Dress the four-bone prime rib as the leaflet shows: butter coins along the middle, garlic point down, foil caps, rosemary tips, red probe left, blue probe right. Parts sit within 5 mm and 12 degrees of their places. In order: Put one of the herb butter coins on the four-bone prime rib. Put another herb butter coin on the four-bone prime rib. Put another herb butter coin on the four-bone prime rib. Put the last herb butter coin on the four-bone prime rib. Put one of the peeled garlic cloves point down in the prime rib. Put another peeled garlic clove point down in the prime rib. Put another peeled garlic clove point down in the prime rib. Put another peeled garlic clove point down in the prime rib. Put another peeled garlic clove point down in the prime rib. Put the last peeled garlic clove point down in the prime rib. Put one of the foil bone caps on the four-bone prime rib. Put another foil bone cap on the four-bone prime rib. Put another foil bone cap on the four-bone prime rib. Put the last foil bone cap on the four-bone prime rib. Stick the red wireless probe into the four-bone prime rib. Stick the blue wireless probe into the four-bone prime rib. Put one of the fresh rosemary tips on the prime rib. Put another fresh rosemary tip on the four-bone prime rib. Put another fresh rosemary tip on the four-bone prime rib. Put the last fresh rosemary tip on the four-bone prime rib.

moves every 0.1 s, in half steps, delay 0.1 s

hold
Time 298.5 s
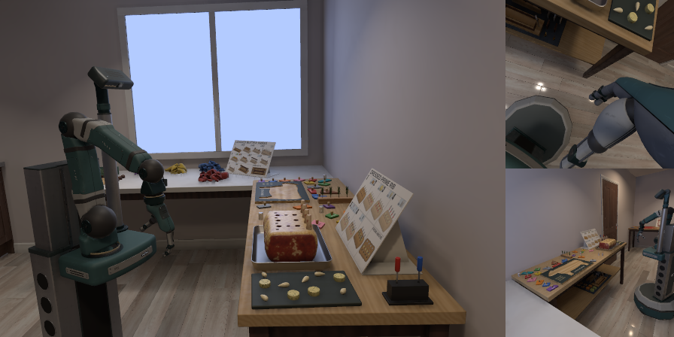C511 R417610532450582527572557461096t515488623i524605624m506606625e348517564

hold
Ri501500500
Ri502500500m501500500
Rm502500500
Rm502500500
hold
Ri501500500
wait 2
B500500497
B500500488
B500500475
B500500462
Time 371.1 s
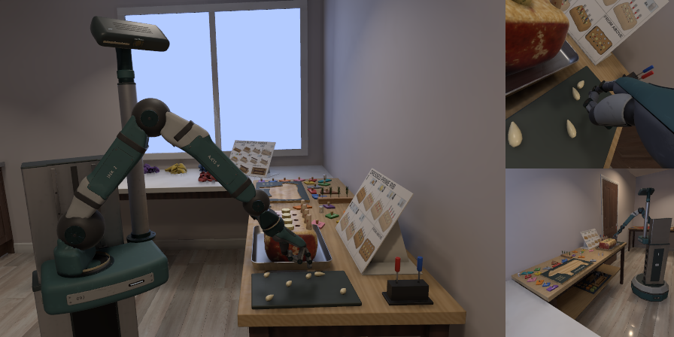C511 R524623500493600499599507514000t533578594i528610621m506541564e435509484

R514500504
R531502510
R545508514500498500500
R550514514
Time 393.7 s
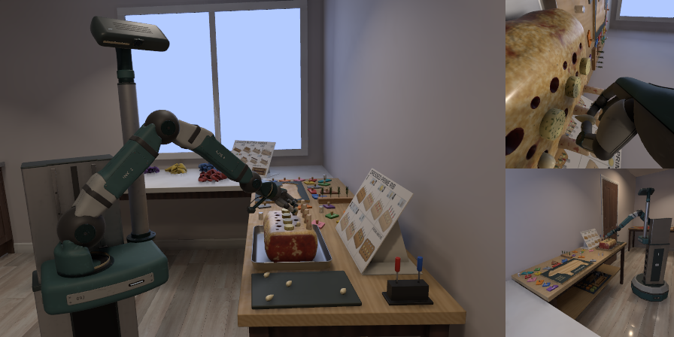C511 R540603571577563487521494598003t518533607i518558608m506544568e436517510

R500524500m500500502
R499518499
R500510500i500499500
R500504500t500500499m500500499
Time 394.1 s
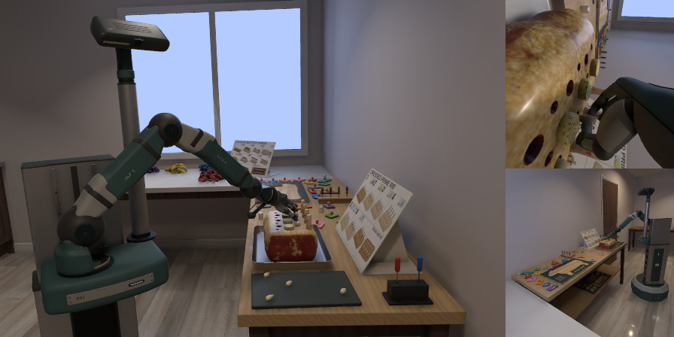C511 R540607571577563487521494598003t518533607i518558608m506544570e437519511

Rt500499500i500501500
Rt500497501i500502500
Rt500497500i500502499
Rt500498500
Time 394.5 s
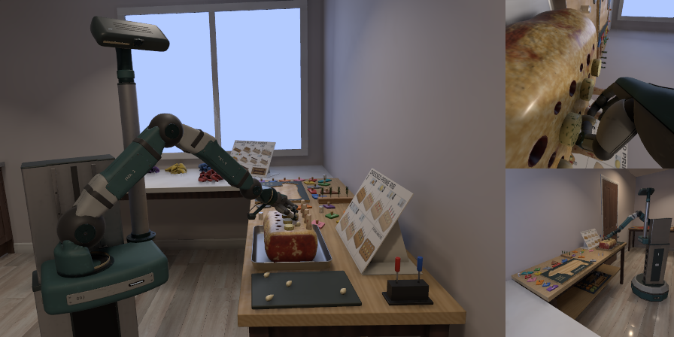C511 R540607572577563487521494598006t518531607i518560608m506544569e437519511

Rt500501500i500502500m500500502
Rm500499503
Ri500501500m500499504
Rm500500504
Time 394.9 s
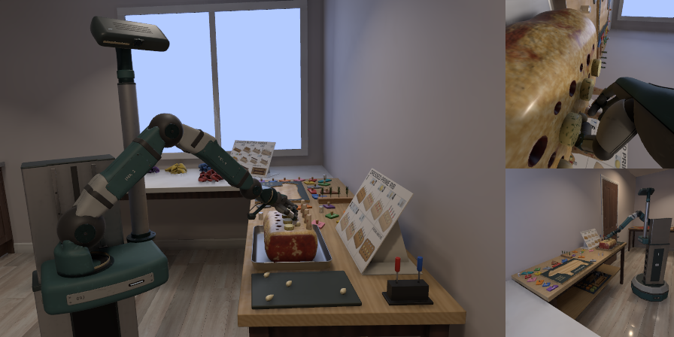C511 R540607572577563487521494598007t518531607i518562608m506543571e437519511

hold
R500498500
R500488500
R497474497501502501500t499494501i499506500
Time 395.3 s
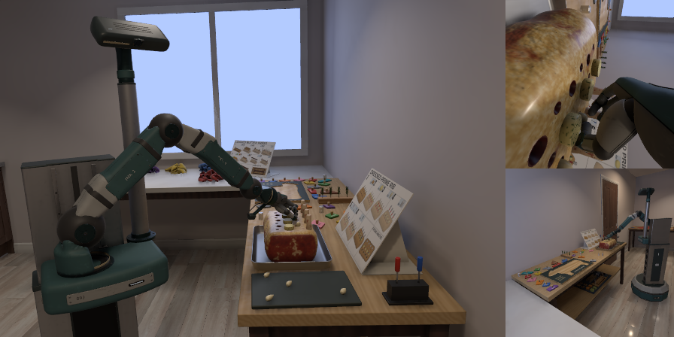C511 R540607572577563487521494598006t518532607i518562608m506543574e437519511

R492466488507506505500
R486466475512512511500t499495500
R477476456522520518500t500499499
R470488441530528524500t500500499
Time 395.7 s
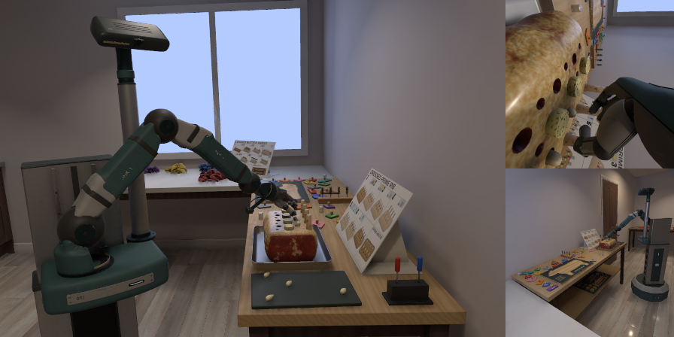C511 R537601568572568487527489596015t517526607i517568608m506543574e433513506

R468496435534532526500
R468498435535534527500
R468498435534534526500
R468498435533534524500
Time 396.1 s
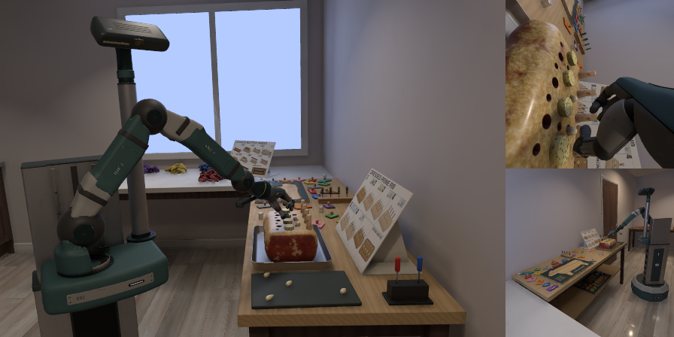C511 R530600555555583491553474581015t517526607i517568608m506543574e427507499

R469498433534536523500
R469498433534536523500
R468502435533536521500
R469508436533536521500
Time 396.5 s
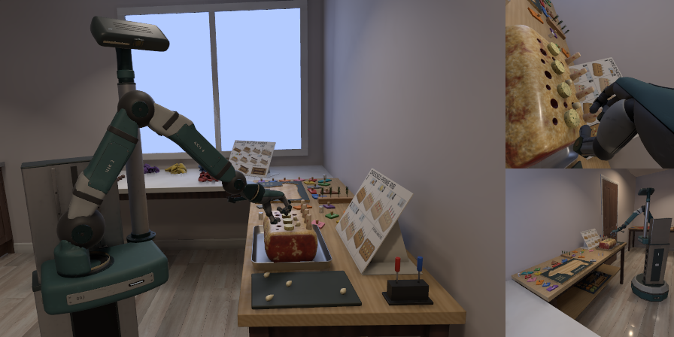C511 R522600541539592502576467556015t517526607i517568608m506543574e421502493

R472516439534536520500
R474524442534536520500
R476536446534536520500
R476542449535538517500
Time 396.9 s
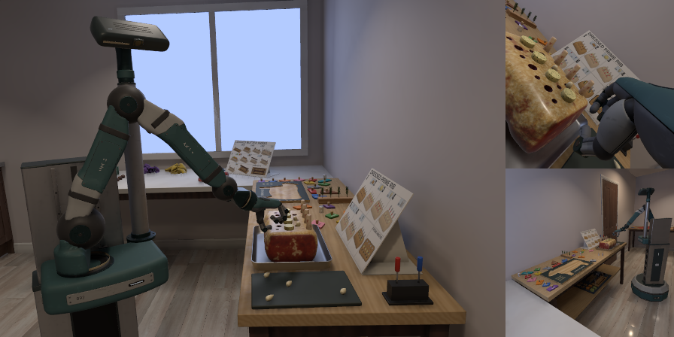C511 R515604530527595518592469524015t517526607i517568608m506543574e419500489

R477548451535538517500
R478552452535538517500
R477556454533538516500
R477556454535538514500
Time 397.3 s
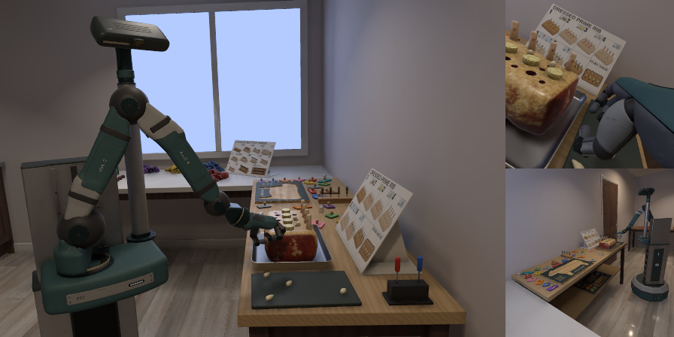C511 R510615520523591536597480490015t517526607i517568608m506543574e423502487

R477556454535538514500
R477554456533536513500
R481544464526530508500
R487530474518520505500
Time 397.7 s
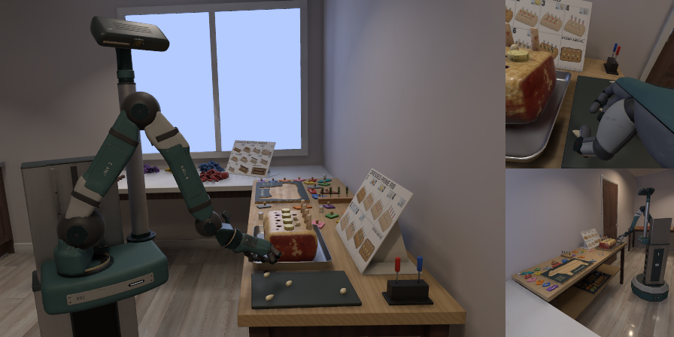C511 R505626512526582551592496460015t517526607i517568608m506543574e431506487

R492516485508510503500
R497504494503504503500
hold
hold
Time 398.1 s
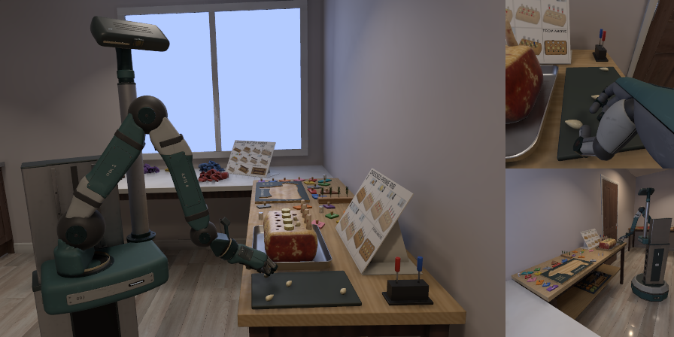C511 R504629510528579554589500453015t517526607i517568608m506543574e432507486

R505510506497496500500
R511522512496494501500
R513530518496494501500
R513532518499494501500
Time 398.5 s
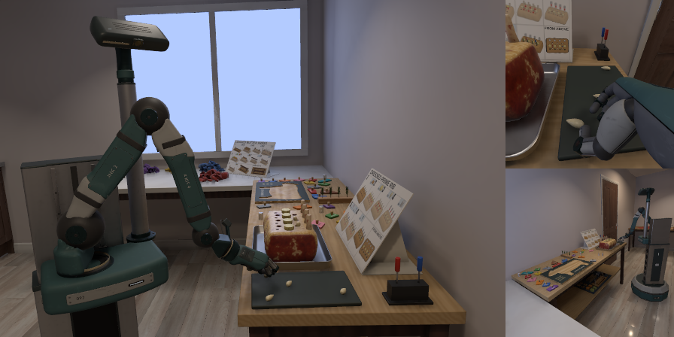C511 R505632511526580553590500456015t517526607i517568608m506543574e436510488

R511524515
R507516510500498500500
R504510504
R503506503
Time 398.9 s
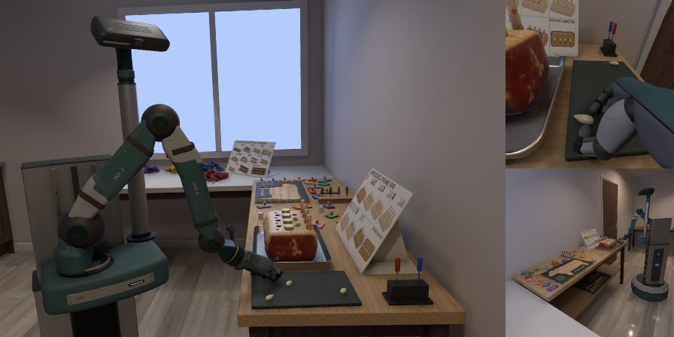C511 R507637514525581553591500458014t517526606i517568608m506543574e440513489

hold
hold
Rt500505500i500495500
hold
hold
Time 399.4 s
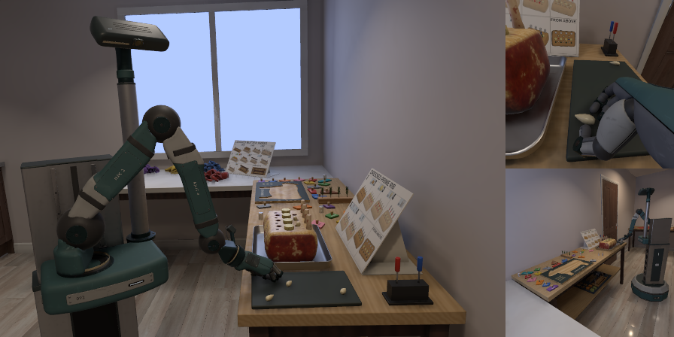C511 R507637515525581553591500458012t518528606i517566607m506543574e440513490

Ri501496500
Ri500496500
Rt499501500i500496500
Rt499503501i500496501
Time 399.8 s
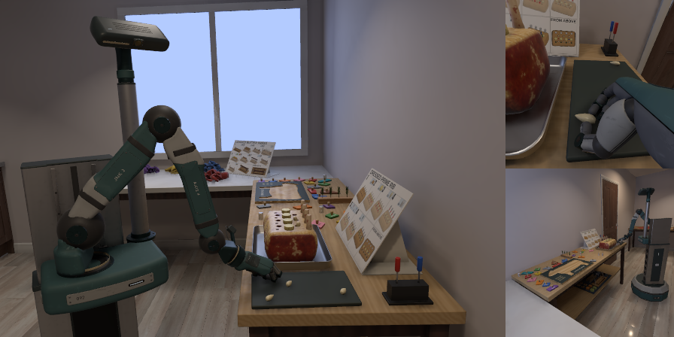C511 R507637515525581553591500458006t518531606i518561607m506543574e440513490

Ri500496501
Rt499500500i500499500
Rt500502498i501499498m500500498
Rm500500497
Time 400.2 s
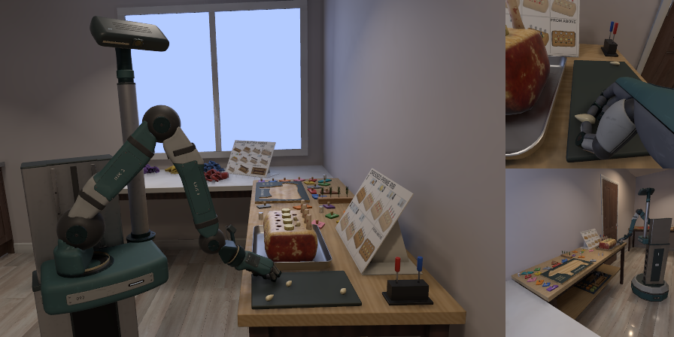C511 R507637515525581553591500458004t518532607i518559608m506543574e440513490

Rt500503499i501497499m500500497
Ri500497500m500500497
hold
Rm500500497
R500500500
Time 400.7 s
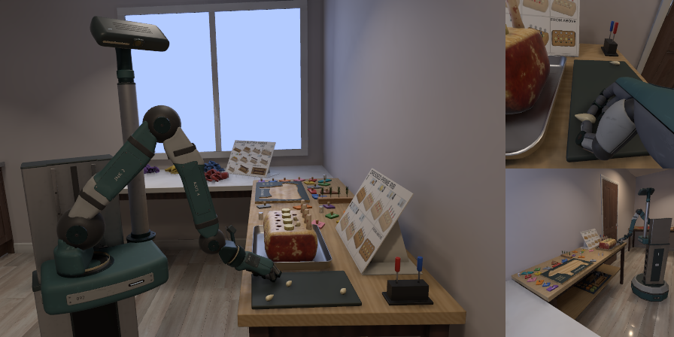C511 R507637515525581553591500458003t518533606i519559607m506544569e440513490

R499488501
R501470504497496500500m500501498
R505450514489488497500t500501499i500498499
R510438526482478492500m500501500
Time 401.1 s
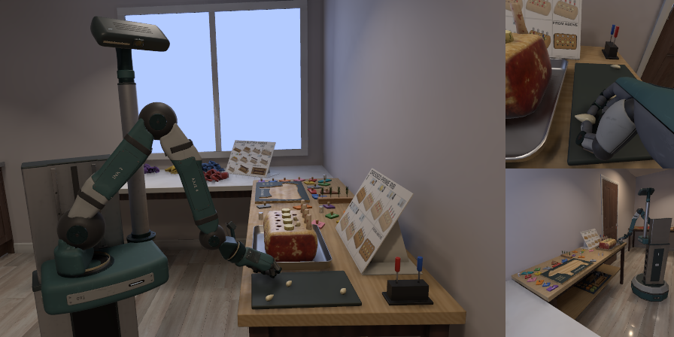C511 R508632516523583551592498462004t518533606i518559608m506544567e435509489

R517426536474470489500m500500501
R519418542469464487500
R518416546467462487500
R519416548465460486500
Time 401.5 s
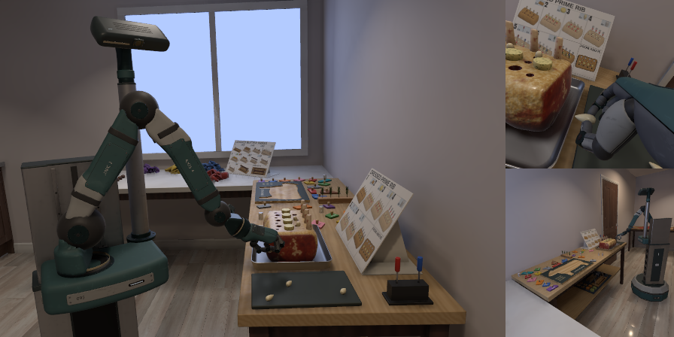C511 R511615523520590538598483488004t518533606i518559608m506544567e424502489

R520416549467460484500
R519418548467462484500
R517420549467462484500
R517424552468462483500
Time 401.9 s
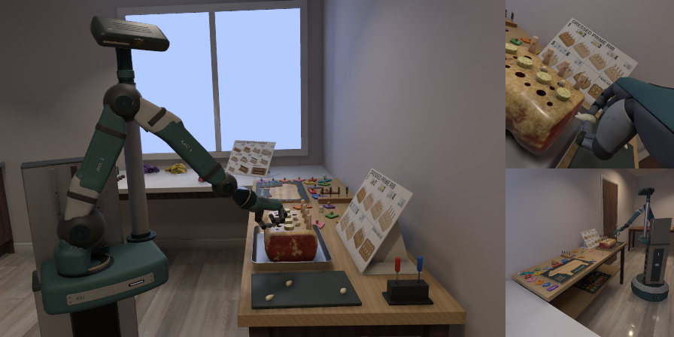C511 R516598533523595519594473522004t518533606i518559608m506544567e415499488

R520432558470462482500
R523444561470462482500
R525460566468462480500
R526476573468462480500
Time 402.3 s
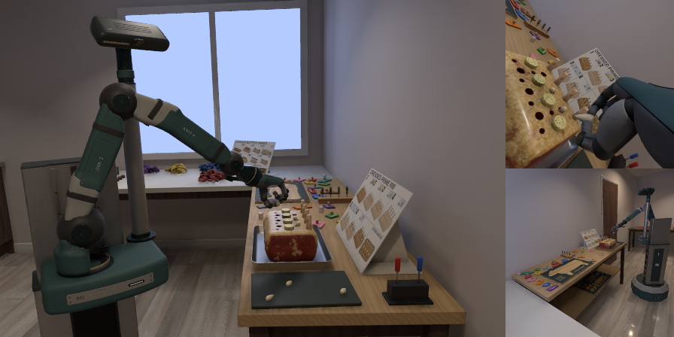C511 R521585545533594504579470554004t518533606i518559608m506544567e415499491

R530494578470462479500
R531508582470464479500
R531520582470464479500
R530530581470464476500i501497498
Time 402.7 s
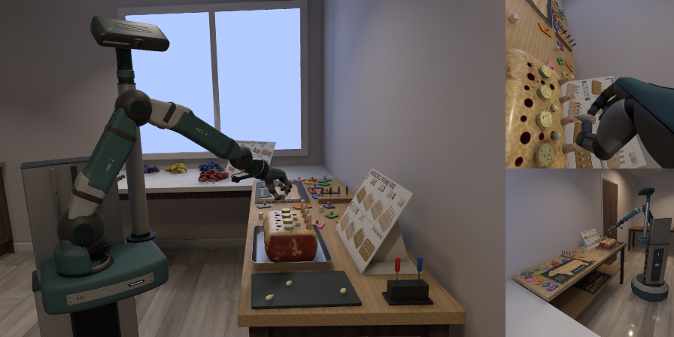C511 R529586561547588493556476579004t518533606i518559608m506544567e423505499

R530540581472464475500t500502499i501496498
R529548579472464475500m500500499
R529552576470466473500
R526552573472468472500
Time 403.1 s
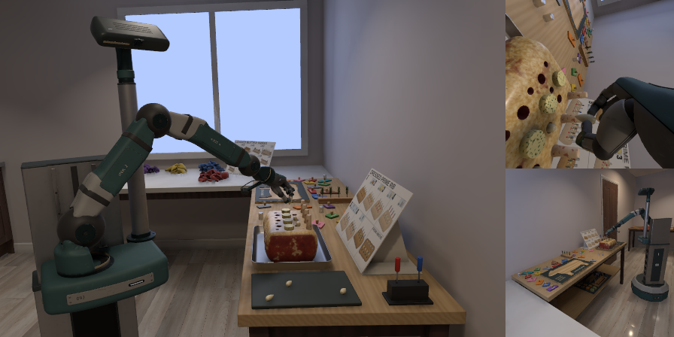C511 R536595578565575489529488595003t518533606i519558607m506544567e433515510

R520544560477474478500
R514530542485482484500
R506516522493490493500
Rt500502500i500497499
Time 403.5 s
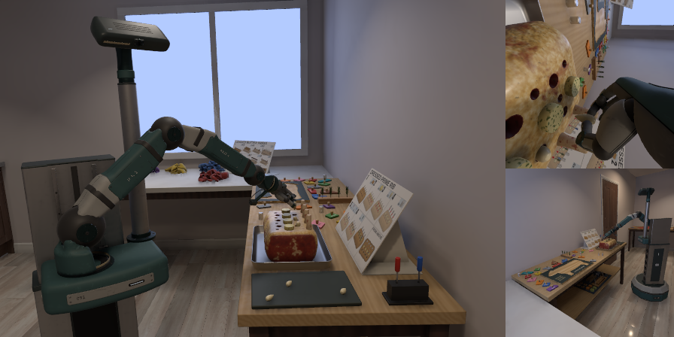C511 R540601587575565490514498599003t518533606i519558607m506544567e437523516

R499500501501500499500
Rm500500501
Rt500502499
R499502499
